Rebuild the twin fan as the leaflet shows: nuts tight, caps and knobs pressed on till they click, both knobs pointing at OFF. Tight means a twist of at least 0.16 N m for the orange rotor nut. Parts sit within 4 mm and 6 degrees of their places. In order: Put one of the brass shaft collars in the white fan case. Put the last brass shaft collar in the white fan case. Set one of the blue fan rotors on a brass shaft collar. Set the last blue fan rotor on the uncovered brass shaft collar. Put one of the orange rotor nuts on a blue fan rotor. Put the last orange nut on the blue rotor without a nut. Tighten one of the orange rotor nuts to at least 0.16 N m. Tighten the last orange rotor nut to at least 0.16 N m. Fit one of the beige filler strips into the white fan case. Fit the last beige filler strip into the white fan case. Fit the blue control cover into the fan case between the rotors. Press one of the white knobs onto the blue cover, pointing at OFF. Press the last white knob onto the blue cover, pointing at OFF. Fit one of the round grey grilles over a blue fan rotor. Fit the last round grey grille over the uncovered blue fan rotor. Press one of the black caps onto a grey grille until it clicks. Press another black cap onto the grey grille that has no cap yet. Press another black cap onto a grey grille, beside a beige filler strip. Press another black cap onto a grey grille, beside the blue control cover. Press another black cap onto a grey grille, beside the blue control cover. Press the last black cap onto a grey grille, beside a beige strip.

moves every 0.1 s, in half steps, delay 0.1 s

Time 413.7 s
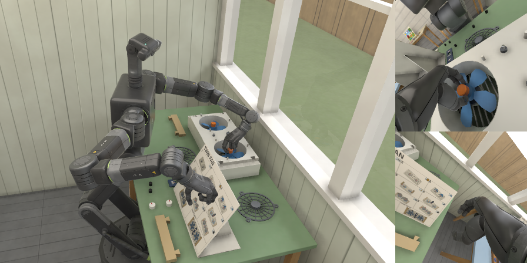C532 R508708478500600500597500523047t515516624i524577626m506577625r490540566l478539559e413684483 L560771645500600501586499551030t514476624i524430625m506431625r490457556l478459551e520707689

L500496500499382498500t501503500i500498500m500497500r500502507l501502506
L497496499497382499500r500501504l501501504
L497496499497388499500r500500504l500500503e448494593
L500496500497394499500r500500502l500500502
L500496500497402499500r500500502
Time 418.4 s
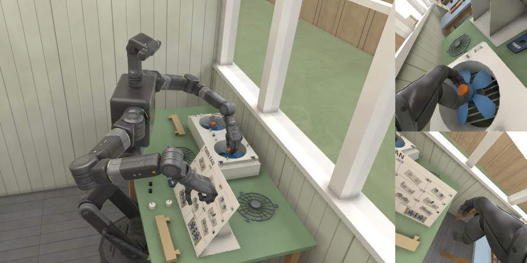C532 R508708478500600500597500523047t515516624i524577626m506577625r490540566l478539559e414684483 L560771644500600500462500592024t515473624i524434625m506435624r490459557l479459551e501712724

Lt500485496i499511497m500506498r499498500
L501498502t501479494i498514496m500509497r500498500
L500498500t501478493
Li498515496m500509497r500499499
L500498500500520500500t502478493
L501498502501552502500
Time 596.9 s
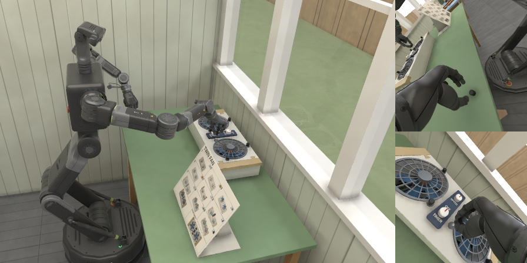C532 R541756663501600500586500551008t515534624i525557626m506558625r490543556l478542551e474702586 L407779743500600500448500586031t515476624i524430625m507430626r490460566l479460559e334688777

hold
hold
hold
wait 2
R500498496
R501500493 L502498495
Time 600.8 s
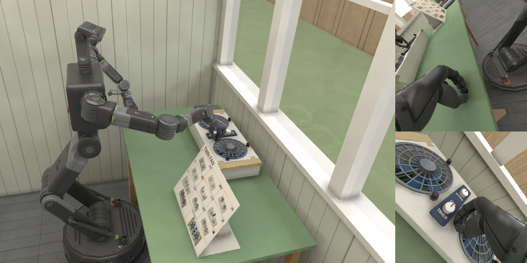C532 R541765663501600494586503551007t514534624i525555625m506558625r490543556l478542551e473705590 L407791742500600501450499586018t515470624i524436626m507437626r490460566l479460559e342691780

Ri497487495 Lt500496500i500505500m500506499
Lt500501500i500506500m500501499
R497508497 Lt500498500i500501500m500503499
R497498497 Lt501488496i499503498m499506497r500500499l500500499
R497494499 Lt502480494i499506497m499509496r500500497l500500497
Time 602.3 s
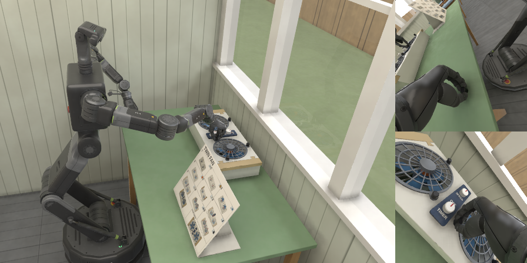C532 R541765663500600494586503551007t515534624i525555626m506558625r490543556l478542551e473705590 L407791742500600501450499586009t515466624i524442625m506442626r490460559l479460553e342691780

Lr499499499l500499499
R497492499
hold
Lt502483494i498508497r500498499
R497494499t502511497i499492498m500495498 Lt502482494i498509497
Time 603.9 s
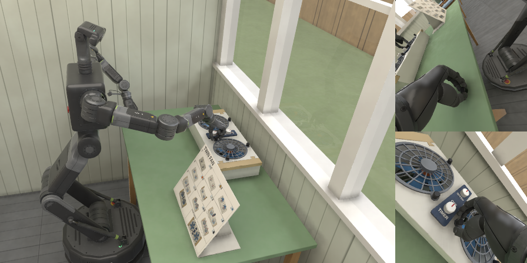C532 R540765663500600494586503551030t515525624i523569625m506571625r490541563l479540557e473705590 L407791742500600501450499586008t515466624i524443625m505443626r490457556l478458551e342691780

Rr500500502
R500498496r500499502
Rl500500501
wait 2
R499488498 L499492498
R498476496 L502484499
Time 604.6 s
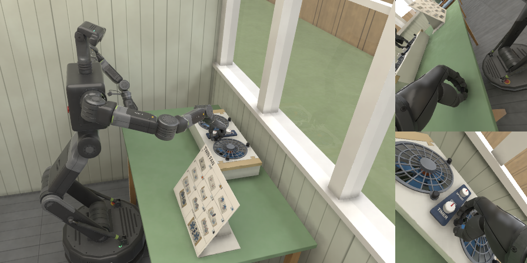C532 R541765663500600494586503551030t515525624i523569625m507569625r490541566l478540559e473705590 L407791742500600501450499586008t515466624i524443625m505443626r490457556l478458551e342691780

R493462488 L514470496500496500500
R484456476500496500500 L530460494500492500500
R471448458502494499500e500468437 L554450490500488500500
R463444442502490499500e490470415 L578446489500486500500
R451448425503488501500e482474399 L602450485500482500500
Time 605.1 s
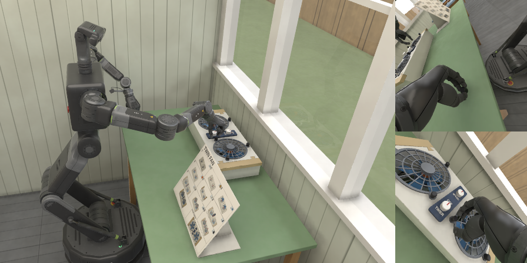C532 R538757659501600494585502553030t515525624i523569625m507569625r490541566l478540559e474701582 L412784742500600500446499584008t515466624i524443625m505443626r490457556l478458551e342690780

R442454414503486503500 L618456485500478500500
R436460405503486503500 L626460484500474500500
R436462403505484502500 L626458484500474500500
R436462403505484502500 L624460485501474497500t503478491i497512495m500511494
R436462405505484502500 L624458485501476497500
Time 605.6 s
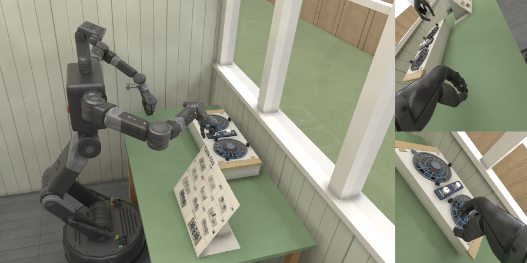C532 R524745638502600497579501562030t515525624i523569625m507569625r490541566l478540559e466696556 L441773739499600500431499572008t515466624i524443625m505443626r490457556l478458551e361691783

R441466416503486503500 L621460484501476497500
R448472427502488504500 L624460485500476500500m500511495
R459478443502490504500 L625460487500474500500e603484476
R471482458501492502500e465486463 L625460487500474500500
R484490476 L623462488501476497500
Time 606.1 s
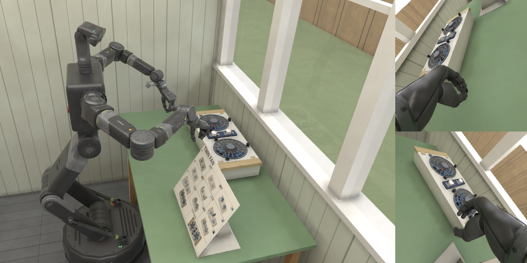C532 R511738619501600500571499570030t515525624i523569625m507569625r490541566l478540559e452693536 L472763735499600500417499556008t515466624i524443625m506443626r490457556l478458551e387689779

L625464487501476497500
L625476487502474499500
L625482487502474499500
L614490487501476497500
L599496489501480497500e577510435
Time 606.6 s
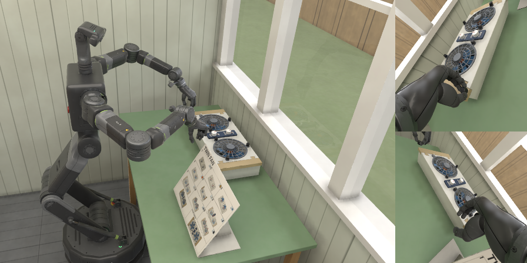C532 R509737616500600500570500572030t515525624i523569625m507569625r490541566l478540559e449692533 L504756732499600500407499537008t515466624i524443625m506443626r490457556l478458551e412687767

L578500494501484497500e562508441
L553502497502488499500
L526500500
hold
hold
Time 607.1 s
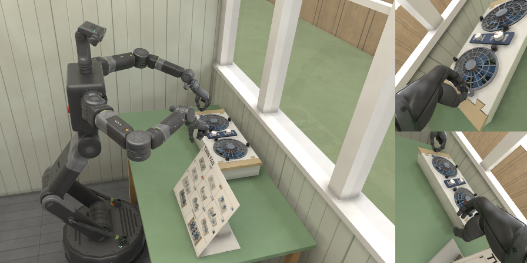C532 R509737616500600500570500572030t515525624i523569625m507569625r490541566l478540559e449691533 L522756729499600500403499525008t515466624i524443625m506443626r490457556l478458551e425689754

hold
hold
hold
R497498503 L498500505
R496498506
hold
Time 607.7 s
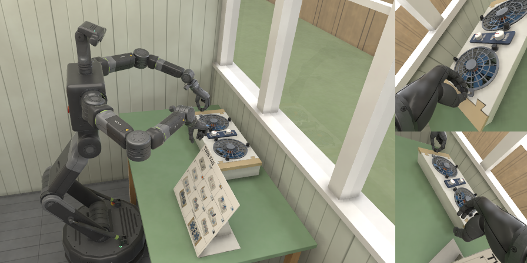C532 R509737616500600500570500572030t515525624i523569625m507569625r490541566l478540559e449692533 L522756730499600500403499525008t515466624i524443625m506443626r490457556l478458551e425689755

hold
hold
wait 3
L496504500507500495500
L494510496512500493500
L494516496510500494500
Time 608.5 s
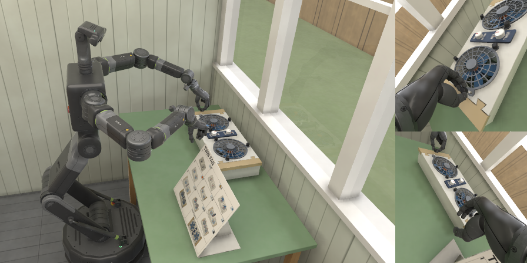C532 R509737616500600500570500572030t515525624i523569625m507569625r490541566l478540559e449692533 L522757730500600502403500525008t515466624i524443625m506443626r490457556l478458551e425689755

L497516497
L498516501502500499500
L498514501
L498514501
L498514501
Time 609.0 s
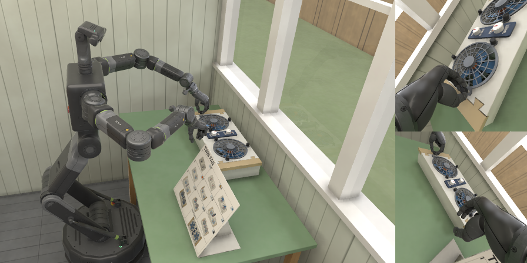C532 R509737616500600500570500572030t515525624i523569625m507569625r490541566l478540559e449692533 L522761730503600507403501525008t515466624i524443625m506443626r490457556l478458551e425690754

L496508502
hold
hold
hold
L498504501
L498510501
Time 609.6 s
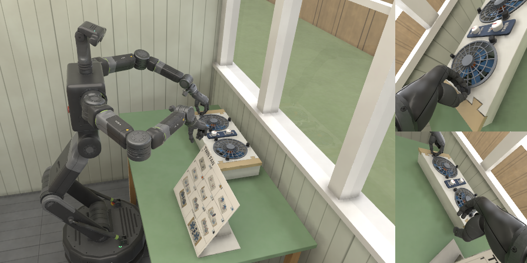C532 R509737616500600500570500572030t515525624i523569625m507569625r490541566l478540559e449692533 L522763730503600507403501525008t515466624i524442625m506443626r490457556l478458551e426691754

L497514499
L498514501
L496518502
L496522502
hold
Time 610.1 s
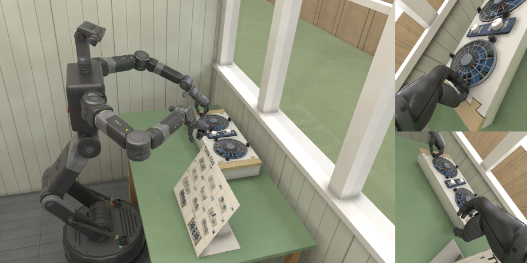C532 R509737616500600500570500572030t515525624i523569625m507569625r490541566l478540559e449692533 L522765730504600507403502525008t514466624i523443625m506443625r490457556l478458551e426692754

hold
R501498502 L494510502
L494500502
L496496502
L496492502
Le500490500
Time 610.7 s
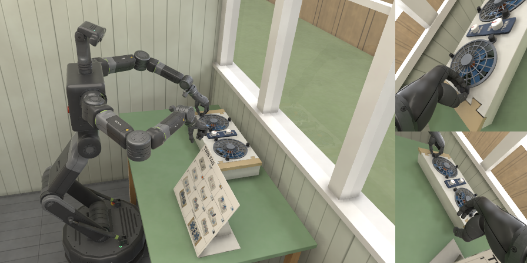C532 R509737616500600500570500572030t515525624i523569625m507569625r490541566l478540559e449692533 L522765730503600507403501525008t514467624i523443625m506443625r490457556l478458551e426692754

hold
hold
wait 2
L496498502t502489497i499506498m500506497
L496500502t499500500i500501500m500501500
Lt500501500i500499500m500499500
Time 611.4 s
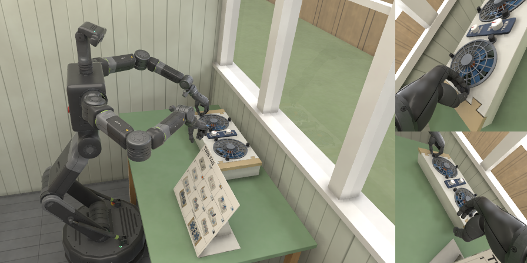C532 R509737616500600500570500572030t515525624i523569625m507569625r490541566l478540559e449692533 L522764730503600507403501525009t514467624i524443625m506443626r490457556l478458551e426691754

Lt500501500i500498500m500498500
Lt500502500i499498500m500498500
Lt500503500i499498500m500498500
Lt501508500i500491500m500489499r500502504l501502502
Lt501505500i500490500m500488499l500501503
Li500493500m500493499r500502507l501502506
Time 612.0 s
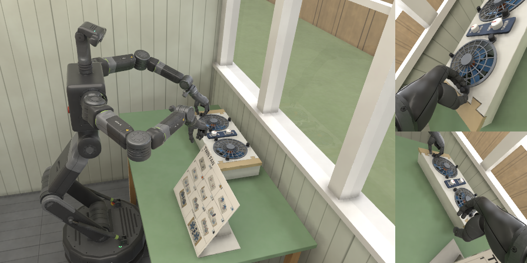C532 R509737616500600500570500572030t515525624i523569625m507569625r490541566l478540559e449692533 L522765730503600507403501525020t514472624i523437625m506437626r490457557l478458551e426691754

Lt500501500i500498500m500499500r500500504l500501504
L497498499i500501500m500502500r500500504
Ll500500502
Lr500500502
Lr500500502l500500502
hold
Lr500501501l501500501
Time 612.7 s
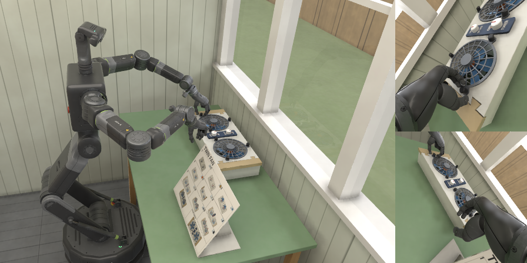C532 R509737616500600500570500572030t515525624i523569625m507569625r490541566l478540559e449692533 L522765729503600507403501525029t515475624i523431625m506431625r490459566l478460559e426691754

hold
L498490501t500506500i500494500m500494500
L496482500t500512500i500488500m500488500
L488468503t500516500i500484500m500484500
L474456506t500515500i500486500m500486500
L455446512498500501500i500491500m500491500
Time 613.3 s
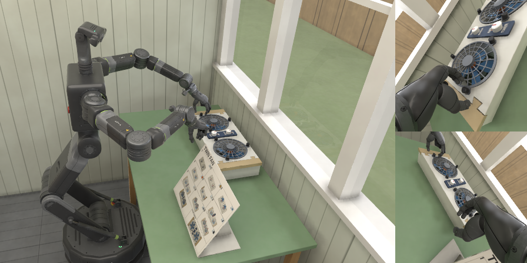C532 R509737616500600500570500572030t515525624i523569625m507569625r490541566l478540559e449692533 L521761730503600507403501525057t515489624i523417625m506417625r490460566l479460559e425690755

L433440517
Re500500500 L414442523496500502500e430456560
Re500500500 L397446528494500502500e413460562
L387452530493500503500e399472564
L383454532493500505500e396480557
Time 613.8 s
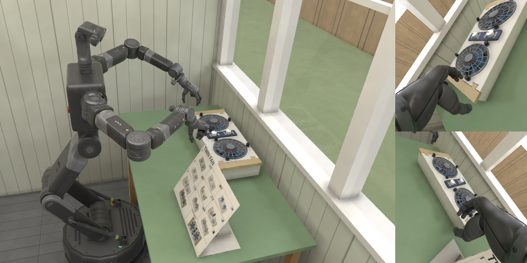C532 R509737616500600500570500572030t515525624i523569625m507569625r490541566l478540559e449692533 L502747735503600504403501525070t515496624i523411625m506411625r490460566l479460559e410679768

L391456529493500505500
L400462525
L415468520497502503500
L435476516
L459484511
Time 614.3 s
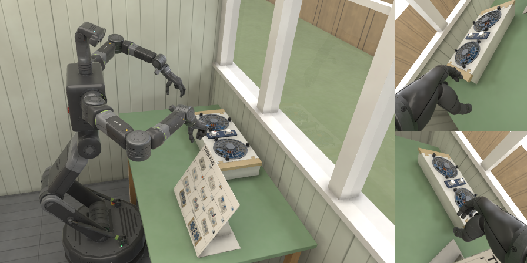C532 R509737616500600500570500572030t515525624i523569625m507569625r490541566l478540559e449692533 L478738741501600501403501525070t515496624i523411625m506411625r490460566l479460559e385677779

L480492504498500501500
hold
L499498498
hold
hold
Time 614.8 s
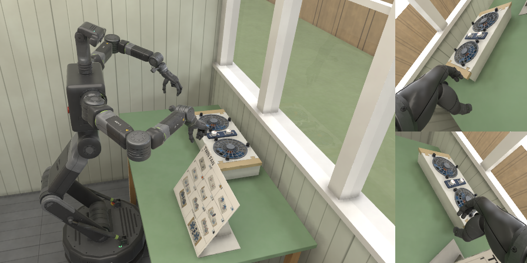C532 R509737616500600500570500572030t515525624i523569625m507569625r490541566l478540559e449692533 L474737741500600500403500525070t515496624i523411625m506411625r490460566l479460559e380678780

hold
hold
hold
hold
hold
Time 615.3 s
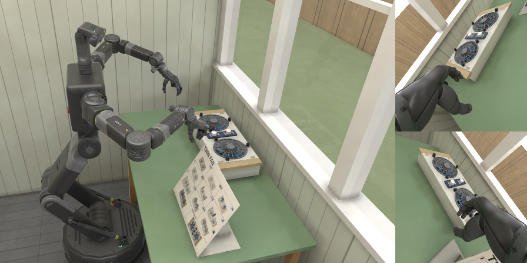C532 R509737616500600500570500572030t515525624i523569625m507569625r490541566l478540559e449692533 L474737741500600500403500525070t515496624i523411625m506411625r490460566l479460559e380678780

hold
hold
hold
hold
hold
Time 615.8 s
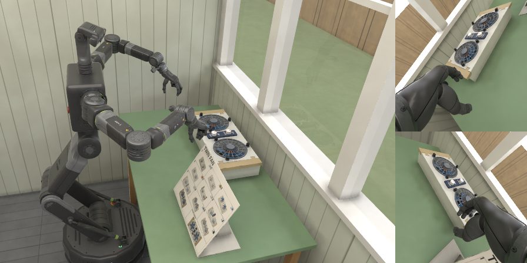C532 R509737616500600500570500572030t515525624i523569625m507569625r490541566l478540559e449692533 L474737741500600500403500525070t515496624i523411625m506411625r490460566l479460559e380678780

done
